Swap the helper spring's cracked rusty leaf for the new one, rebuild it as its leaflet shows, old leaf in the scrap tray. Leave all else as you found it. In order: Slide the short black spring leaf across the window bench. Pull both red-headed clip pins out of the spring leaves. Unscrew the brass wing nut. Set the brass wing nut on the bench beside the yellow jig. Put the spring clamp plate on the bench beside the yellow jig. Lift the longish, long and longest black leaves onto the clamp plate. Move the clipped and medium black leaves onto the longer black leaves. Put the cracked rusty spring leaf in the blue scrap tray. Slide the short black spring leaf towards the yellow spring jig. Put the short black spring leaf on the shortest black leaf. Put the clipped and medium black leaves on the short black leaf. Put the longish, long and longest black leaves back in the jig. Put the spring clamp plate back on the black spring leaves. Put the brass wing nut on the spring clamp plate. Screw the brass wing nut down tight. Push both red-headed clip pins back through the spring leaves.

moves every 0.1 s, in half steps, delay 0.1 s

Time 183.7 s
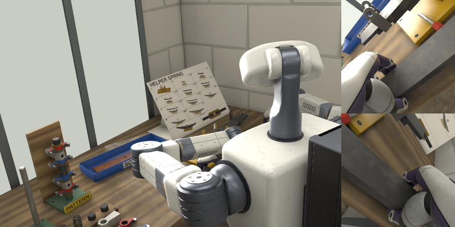C523 R604694648515596522424497565025t516526623i523569624m506563623r490540561l479540555e647646547 L521693553489599493569503428027t516476624i523429625m505438623r490459563l479460555e471636497

Lm500514494l500500498
Rr500500497l500501498
Lt503460483m500513494r500500497l500499498
Rr500501497l500501498
hold
Lr499500497l500499498
Rr499501498l500501499
hold
Lt502460483r500499497
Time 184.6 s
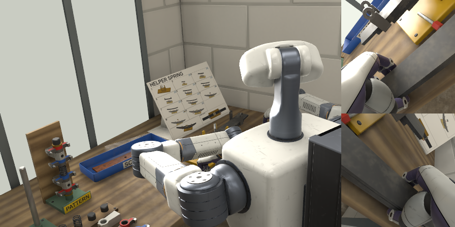C523 R604693648515596522425497566025t516526623i523569624m506563623r490542557l478542551e647646547 L521693553488599492569503428027t516476623i523429624m505438623r490458560l478458551e471636497

R499490498 L500490500
R499486496 L500486500
R499478496 L502480499
R498468494 L501470497
R497456493 L503458497
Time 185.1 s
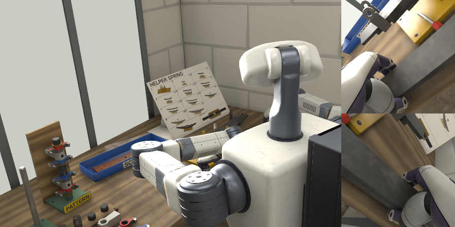C523 R604693648515597521424498566025t516526623i523569624m506564623r490542556l478542551e647645547 L521693553489599492569502428027t515475623i523429625m505437623r490457558l478458551e471636497

R497442493t504538484m499485494r500501499 L503446497t504461483m500515493r500500498
R498422490 L504428494
R497396486 L503400492
R497390486 L502394495504502500500e495444504
